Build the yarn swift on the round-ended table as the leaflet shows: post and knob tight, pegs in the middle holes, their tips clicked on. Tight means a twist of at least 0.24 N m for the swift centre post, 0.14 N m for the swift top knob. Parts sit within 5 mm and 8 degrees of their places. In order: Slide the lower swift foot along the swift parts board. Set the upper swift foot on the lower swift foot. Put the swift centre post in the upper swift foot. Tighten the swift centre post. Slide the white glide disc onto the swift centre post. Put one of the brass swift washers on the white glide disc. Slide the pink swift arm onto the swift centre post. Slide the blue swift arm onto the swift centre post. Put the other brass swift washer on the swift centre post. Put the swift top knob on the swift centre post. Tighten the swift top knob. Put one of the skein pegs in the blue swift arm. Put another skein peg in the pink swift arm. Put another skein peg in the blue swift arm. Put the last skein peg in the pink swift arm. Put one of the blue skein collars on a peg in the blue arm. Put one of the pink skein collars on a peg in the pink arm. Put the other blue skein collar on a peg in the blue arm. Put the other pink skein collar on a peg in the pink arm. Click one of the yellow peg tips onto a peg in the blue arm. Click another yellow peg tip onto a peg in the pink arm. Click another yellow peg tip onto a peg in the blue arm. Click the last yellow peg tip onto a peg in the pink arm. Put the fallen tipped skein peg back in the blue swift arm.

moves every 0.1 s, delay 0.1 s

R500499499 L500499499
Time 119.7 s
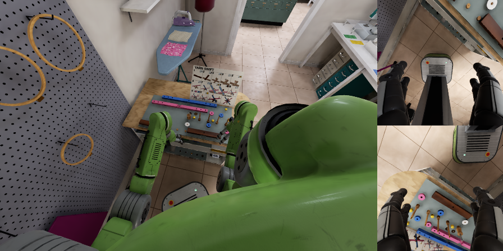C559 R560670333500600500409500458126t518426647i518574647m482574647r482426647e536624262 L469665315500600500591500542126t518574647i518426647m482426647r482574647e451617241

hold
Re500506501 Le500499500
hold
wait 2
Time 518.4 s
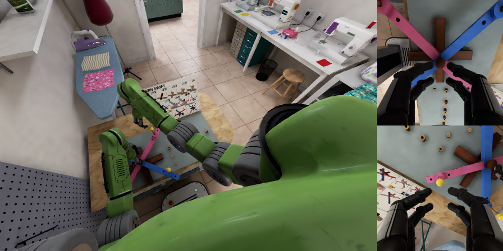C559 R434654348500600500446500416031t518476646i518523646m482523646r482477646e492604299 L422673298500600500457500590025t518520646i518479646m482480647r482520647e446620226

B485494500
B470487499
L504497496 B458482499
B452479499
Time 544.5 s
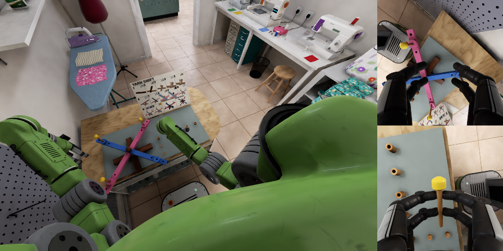C559 R485691334531594512535500406004t518489629i518510629m482510629r482490630e523625275 L362646295500600500413500549050t518533646i518467647m482467647r482533646e418606246

R498485498504484490500
R498486497505484491500
R497486495506483491500
R496486495506483491500
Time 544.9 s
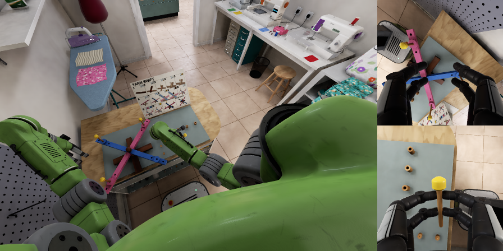C559 R484685334539588527557500418004t518489629i518510629m482510629r482490630e523623272 L362646295500600500413500549050t518533646i518467647m482467647r482533646e418606246

R495487494507484492500
R494488493507484492500
R493489492508484493500
R492491492508483493500
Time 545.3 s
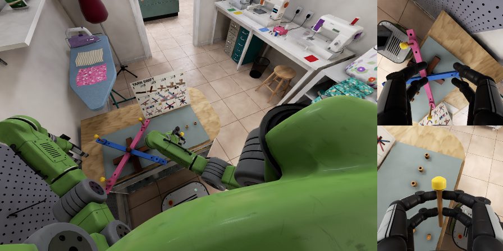C559 R481680332540580546575501434004t518489629i518510629m482510629r482490630e525622268 L362646295500600500413500549050t518533646i518467647m482467647r482533646e418606246

R492492491508483494500
R491492491509484494500
R491494491509484495500
R491495490509483495500
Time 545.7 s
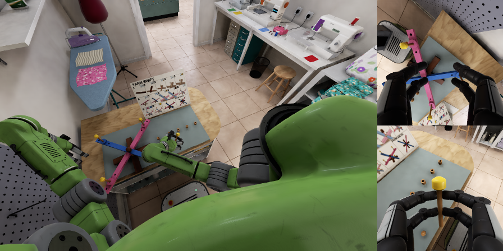C559 R477677329533570564589500454004t518489629i518510629m482510629r482490630e529623265 L362646295500600500413500549050t518533646i518467647m482467647r482533646e417606247

R491495490510483496500
R491497489510484497500
R491497490510484498500
R490497490510483498500
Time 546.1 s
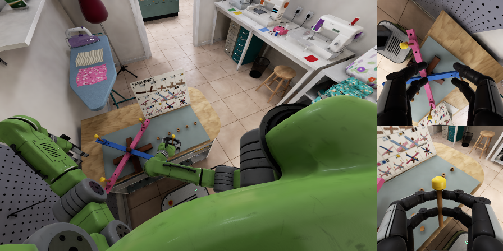C559 R472675325519558579597501476004t518489629i518510629m482510629r482490630e535624262 L362646295500600500413500549050t518533646i518467647m482467647r482533646e417606247

R490497490511483498500
R491498490511483499500
R491497491510483500500
R491498491510483501500
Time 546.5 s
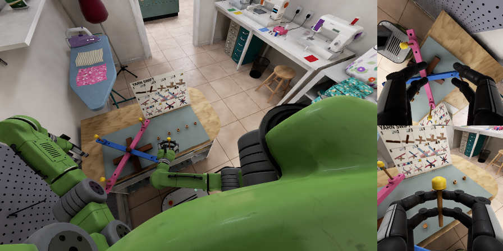C559 R467673321499545589600500501004t518489629i518510629m482510629r482490630e542626262 L362646295500600500413500549050t518533646i518467647m482467647r482533646e417606247

R490497491511483501500
R491498490511483502500
R491497490510483503500
R491497491510483503500
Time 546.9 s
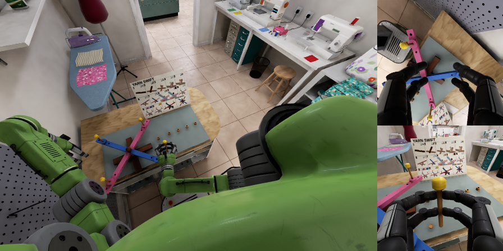C559 R462672318476531592597501525004t518489629i518510629m482510629r482490630e550627262 L362646295500600500413500549050t518533646i518467647m482467647r482533646e417606247

R491497492510483504500
R491497492510483504500
R491497491510483505500
R490497490509484505500
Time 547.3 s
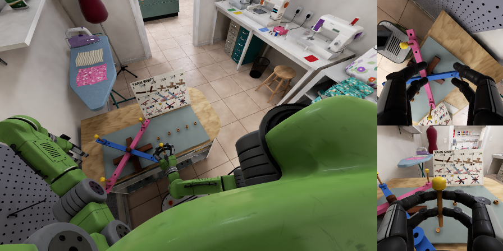C559 R457670314453516587588501548004t518489629i518510629m482510629r482490630e556627263 L362646295500600500413500549050t518533646i518467647m482467647r482533646e417606247

R484497487507488504500
R478497483504493503500
R474502481
R476510481
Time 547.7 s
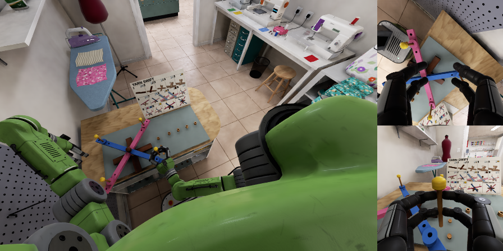C559 R448670308442508581582501558004t518489629i518510629m482510629r482490630e552630264 L362646295500600500413500549050t518533646i518467647m482467647r482533646e417606247

R483516487
R492517493
R499511497
R501503499
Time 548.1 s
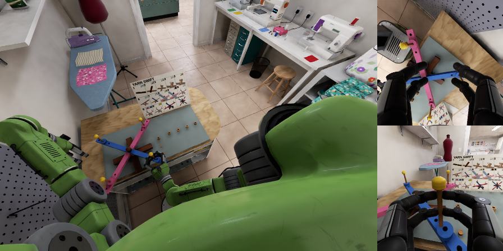C559 R443676304443508582582501558004t518489629i518510629m482510629r482490630e545632263 L362646295500600500413500549050t518533646i518467647m482467647r482533646e418606247

hold
hold
R503500501
R505501503
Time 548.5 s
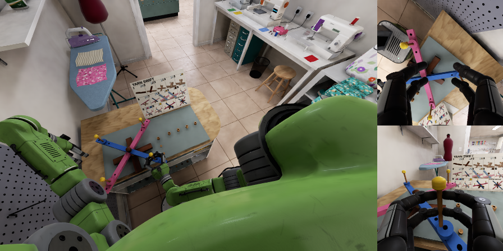C559 R444676304442508581582501558004t518489629i518510629m482510629r482490630e546632263 L362646295500600500413500549050t518533646i518467647m482467647r482533646e417606247

R506502503
R505502502
R503501501
hold
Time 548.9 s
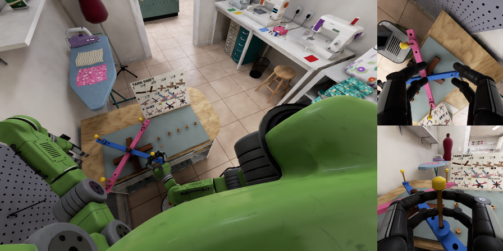C559 R445677305442508581582501558004t518489629i518510629m482510629r482490630e547632263 L362646295500600500413500549050t518533646i518467647m482467647r482533646e417606247

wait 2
R501500499
R501501499
R501502499
R501503500
R501505500
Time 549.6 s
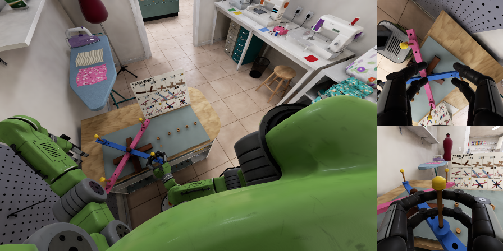C559 R445677305442508581582501558004t518489629i518510629m482510629r482490630e546632263 L362646295500600500413500549050t518533646i518467647m482467647r482533646e417606247

R501505500
R501505499
R501504499
R501503499
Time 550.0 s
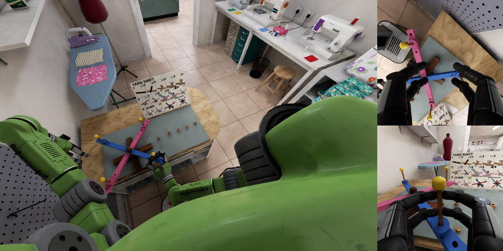C559 R445680305442508581582501558004t518489629i518510629m482510629r482490630e545633263 L362646295500600500413500549050t518533646i518467647m482467647r482533646e417606247

R502503500
R502504500
R501504500
R501503499i500495498m500493497r500508495
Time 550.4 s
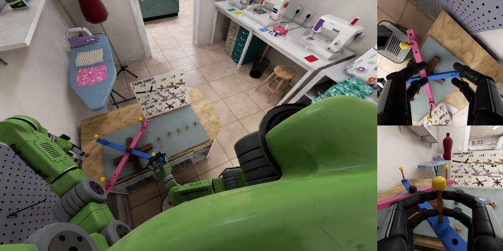C559 R445682306442508581582501558004t518489629i518510629m482510629r482490630e545633263 L362646295500600500413500549050t518533646i518467647m482467647r482533646e417606247

hold
hold
hold
R501500500
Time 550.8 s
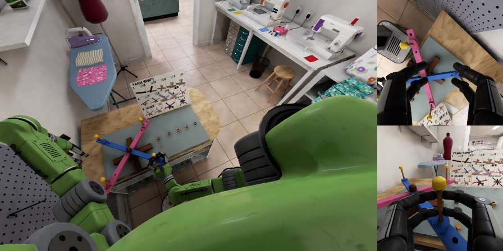C559 R445682305442508581582501558004t518489629i518510629m482510630r482490629e545634263 L362646295500600500413500549050t518533646i518467647m482467647r482533646e417606247

R501502500
R501503499
R501503499
R501503499
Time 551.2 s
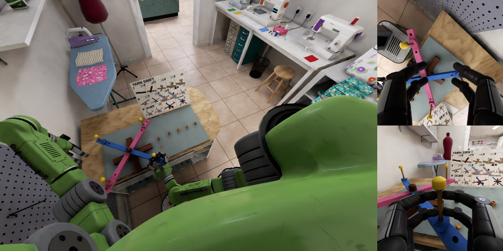C559 R445683305442508581582501558004t518489629i518510629m482510630r482490629e544634263 L362646295500600500413500549050t518533646i518467647m482467647r482533646e417606247

R501502500
R501501500
hold
R501500499
hold
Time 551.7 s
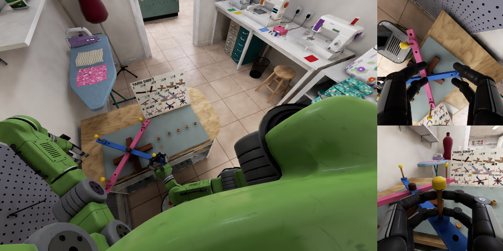C559 R445684305442508581582501558004t518489629i518510629m482510630r482490629e543634263 L362646295500600500413500549050t518533646i518467647m482467647r482533646e417606247

hold
Ri500496498m500494497r500507496
Rt500501500i500498500m500497499r500503499
Rt500499500i500501500m500501500r500499500
hold
Rt500498500i500502500m500502500r500499500
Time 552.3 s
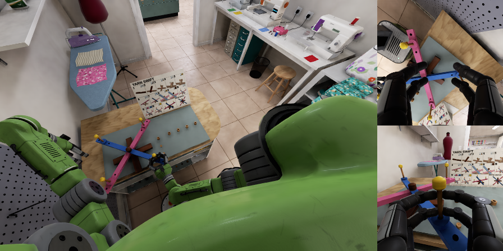C559 R445684305442508581582501558007t518488630i518511630m482512630r482489630e543634263 L362646295500600500413500549050t518533646i518467647m482467647r482533646e417606247

Rt500498500i500502500m500502500r500498500
Rt500495500i500505500m500505500r500495500
Rt500491501i500509500m500509500r500491500
hold
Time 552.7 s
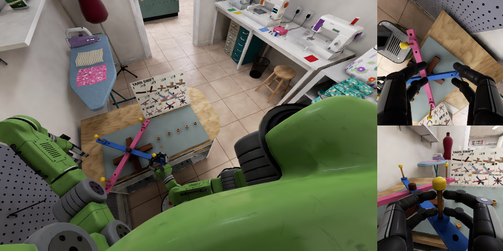C559 R445684305442508581582501558014t518484630i518515630m482515630r482485630e543634263 L362646295500600500413500549050t518533646i518467647m482467647r482533646e417606247

hold
Ri500503500r500497500
hold
R501499499t500499500m500501501
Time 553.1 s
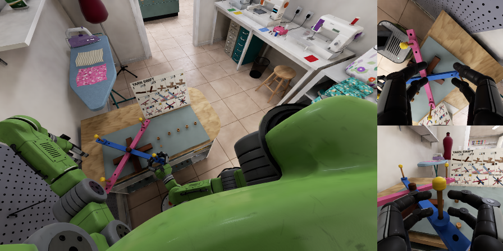C559 R445684305442508581582501558028t518478631i518522630m482522630r482478630e543634263 L362646295500600500413500549050t518533646i518467647m482467647r482533646e417606247

R504499495t500494500i500506500m500506500r500494500
R507498491
R509498488
R509498488
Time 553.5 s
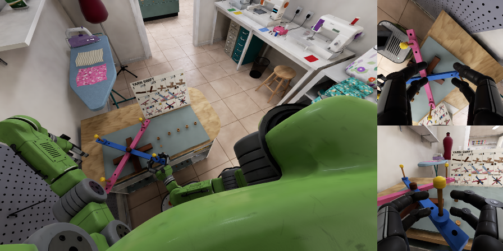C559 R448684302442508581582501558039t518472631i518527630m482527630r482473630e545634264 L362646295500600500413500549050t518533646i518467647m482467647r482533646e417606247

R509498488
R509496489
R509487494e509492504 Le500501500
R509475500
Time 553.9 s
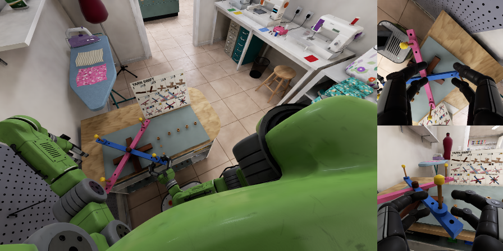C559 R451682298442508581582501558040t518472631i518528630m482528630r482472630e548633265 L362647295500600500413500549050t518533646i518467647m482467647r482533646e417607247

R514466507
R519462512500501500500
R523465516497504498500
R525472519494508496500
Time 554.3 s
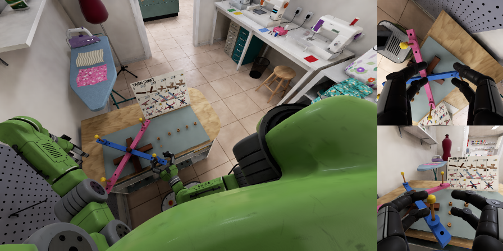C559 R458668303444511582583501556040t518472631i518528630m482528630r482472630e560627268 L362647295500600500413500549050t518533646i518467647m482467647r482533646e417607247

R526479521491512495500e522491497
R527484523490514494500e518496494
R527486523489514494500e513498490
R528487524488514495500
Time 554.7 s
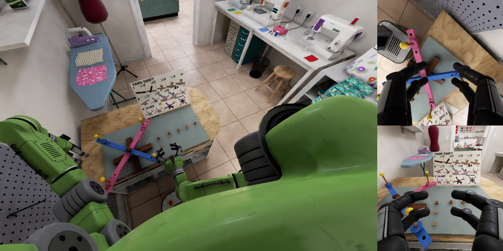C559 R469660313461528588591501541040t518472631i518528630m482528630r482472630e568622265 L362646295500600500413500549050t518533646i518467647m482467647r482533646e417607247

R528488524488514495500
R528487524488514496500
R527487524488514496500
R526488524488514497500
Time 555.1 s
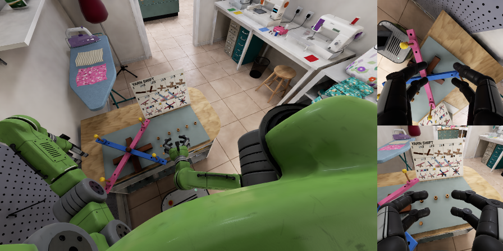C559 R481655323480546586597500522040t518472631i518528630m482528630r482472630e569618257 L362646295500600500413500549050t518533646i518467647m482467647r482533646e417607247

R523490521489512498500
R519492516491509499500
R511494508495505499500
hold
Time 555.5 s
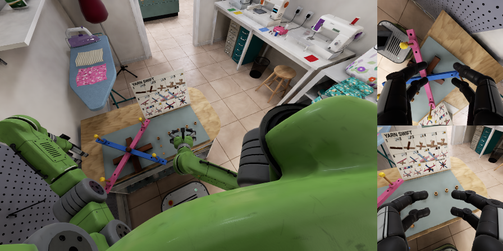C559 R489652330492557581600500510040t518472631i518528630m482528630r482472630e566616251 L362646295500600500413500549050t518533646i518467647m482467647r482533646e417607247

hold
R501500500
hold
hold
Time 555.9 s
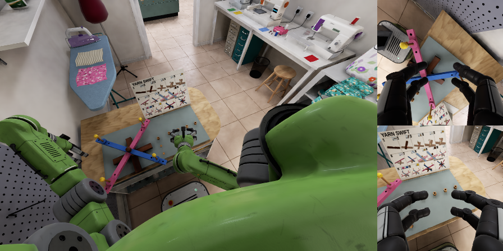C559 R489652330492557582600500509040t518472631i518528630m482528630r482472630e565616251 L362646295500600500413500549050t518533646i518467647m482467647r482533646e417607247

hold
hold
hold
hold
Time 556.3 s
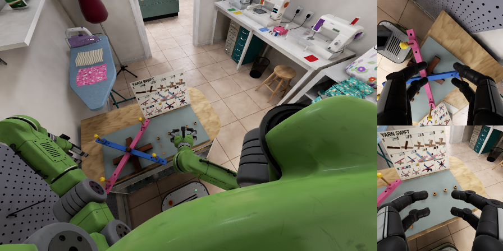C559 R489652330493557582600500509040t518472631i518528630m482528630r482472630e565616251 L362646295500600500413500549050t518533646i518467647m482467647r482533646e417607247

hold
hold
hold
hold
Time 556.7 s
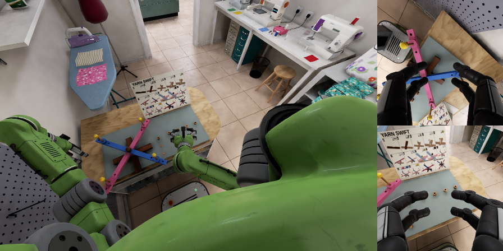C559 R489652330493557582600500509040t518472631i518528630m482528630r482472630e565616251 L362646295500600500413500549050t518533646i518467647m482467647r482533646e417607247

done
